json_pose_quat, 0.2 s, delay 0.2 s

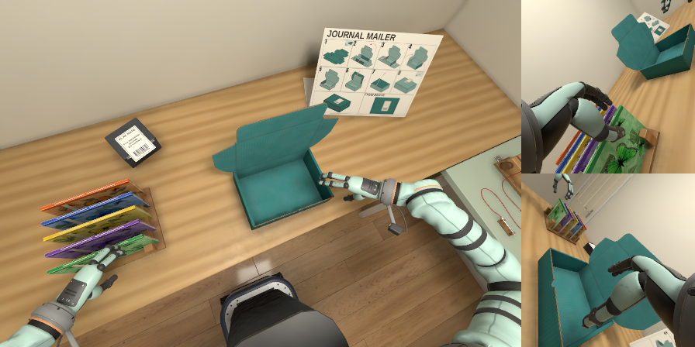R 429 -274 191, 31 30 -90, 64 64 43, 81, tips 12 -10 103, 18 88 105, 4 89 105. L 442 282 194, 25 -28 -93, -75 55 -37, 44, tips 12 -11 104, 18 -68 105, 4 -68 105. Base. Camera 344 30 774, 31 -21 -93, -37 -93 9
{"right": {"position": [0.429, -0.274, 0.191], "rotation": [0.086, 0.375, 0.901, 0.200], "gripper": 0.081, "thumb": [0.012, -0.010, 0.103], "index": [0.018, 0.088, 0.105], "middle": [0.004, 0.089, 0.105]}, "left": {"position": [0.442, 0.282, 0.194], "rotation": [0.051, -0.440, 0.877, -0.184], "gripper": 0.044, "thumb": [0.012, -0.011, 0.104], "index": [0.018, -0.068, 0.105], "middle": [0.004, -0.068, 0.105]}, "base": [0.000, 0.000, 0.000]}

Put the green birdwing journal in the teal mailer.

{"right": {"thumb": [0.013, -0.010, 0.104], "index": [0.018, 0.088, 0.104], "middle": [0.004, 0.090, 0.106]}, "left": {"position": [0.462, 0.303, 0.200], "rotation": [0.001, -0.552, 0.820, -0.152], "thumb": [0.012, -0.012, 0.104]}}
